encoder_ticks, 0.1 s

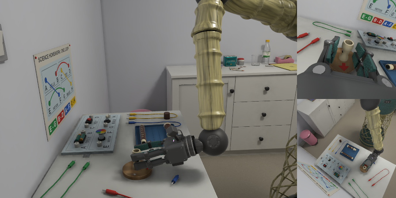R joints 108 -4 23 97 42 79 157, 875 -91 54, 85 -45 -26, -47 -88 -2, 48. Torso joints 591. Camera 1090 575 465, -34 -89 -30, -93 36 -3
3276,2008,2312,3151,2523,2948,3835,48,591

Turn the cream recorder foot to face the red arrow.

3278,2007,2320,3159,2537,2952,3829,48,591
